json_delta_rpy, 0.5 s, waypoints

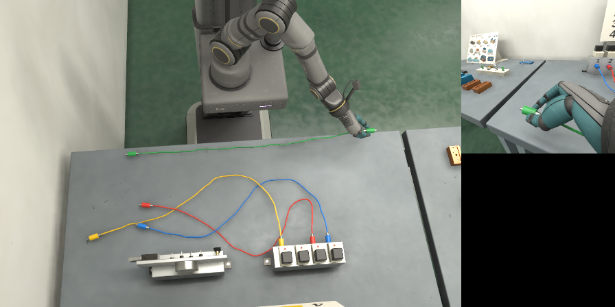R 316 420 66, -1 75 -66, 100 1 0, 3, tips 14 27 104, 13 50 105, 5 36 55. Base. Camera 853 -57 1282, -37 3 -93, 7 100 0

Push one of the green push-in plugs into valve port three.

{"arm": {"position": {"x": 16.5, "y": -15.6, "z": 2.8}, "rotation": {"roll": -0.1, "pitch": -0.1, "yaw": -5.5}, "grip": 0.00, "thumb": {"thumb_x": 1.3, "thumb_y": 9.4, "thumb_z": -2.7}, "index": {"index_x": 1.8, "index_y": -9.0, "index_z": -2.8}, "middle": {"middle_x": 0.0, "middle_y": 1.0, "middle_z": -1.3}}}
